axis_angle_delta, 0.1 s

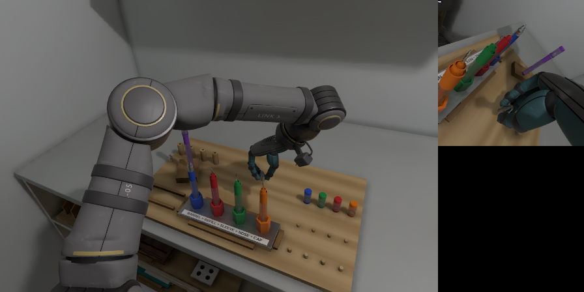R 477 -52 912, 1 0 -100, 0 100 0, 5, tips 13 31 104, 21 50 105, 5 47 105. Base. Camera 23 -215 1354, 69 42 -59, 46 -89 -9

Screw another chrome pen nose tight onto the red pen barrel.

position: -2.7 3.0 3.7; rotation: 0.05 0.03 1.00 20.0; gripper: 0.0; thumb: 0.1 1.0 -0.3; index: -0.1 -0.6 -0.2; middle: 0.0 -0.4 -0.2
base: 0.0 0.0 0.0
